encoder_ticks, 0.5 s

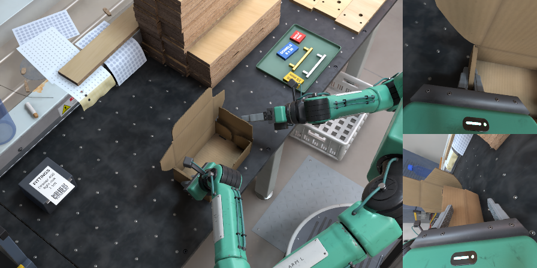R joints 12 18 -49 124 -16 -60 94, 519 5 951, 85 34 -39, -8 -65 -75, 85. L joints 52 56 -78 115 27 -60 64, 596 265 890, 63 -7 -77, -11 -99 0, 9. Torso joints 702. Base. Camera 168 876 2308, 28 -46 -84, -87 -50 -2
2181,2255,1489,3454,1861,1362,3115,85,2638,2689,1166,3352,2358,1370,2776,9,702,0,0,2048

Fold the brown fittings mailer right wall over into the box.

2309,2269,1493,3376,2144,1364,3032,77,2634,2691,1166,3354,2346,1377,2782,0,701,0,0,2048
